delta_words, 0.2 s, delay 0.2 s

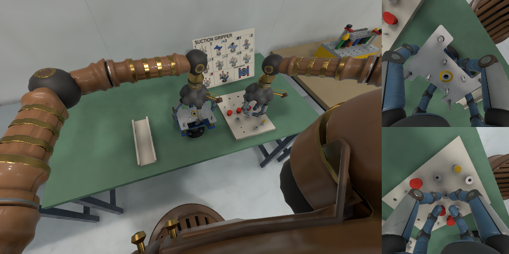R 329 685 568, 0 100 0, -88 0 -47, 33, tips 0 -27 178, 26 0 179, 0 26 179, -27 0 179. L 17 623 497, 0 100 0, 30 0 -95, 79, tips 0 52 178, 95 1 180, 0 -47 178, -95 0 180. Camera 767, 0 83 55, 100 0 0

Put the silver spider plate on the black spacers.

R left 1 down 18 near 1 tipaway 0 open 1t500501500i500500499m500500500r500500499 L up 1 tipaway 0 close 13t500500500i499500500m500501500r501500501
